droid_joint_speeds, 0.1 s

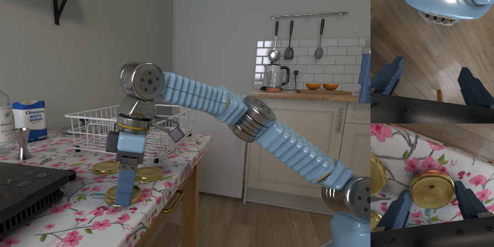R joints 26 42 54 50 -57 95 24, 636 -353 18, 16 -4 -99, 26 96 0, 75. L joints -64 23 -8 59 -9 115 53, 309 -44 223, 0 0 -100, 0 100 0, 94. Torso joints 255. Camera 733 95 242, -46 -87 -19, -89 46 2

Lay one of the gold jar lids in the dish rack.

[-0.18, 0.00, -0.04, -0.33, -0.02, 0.22, -0.13, 0.31, 0.00, -0.01, 0.00, 0.01, 0.00, 0.00, 0.00, 0.00, 0.001]
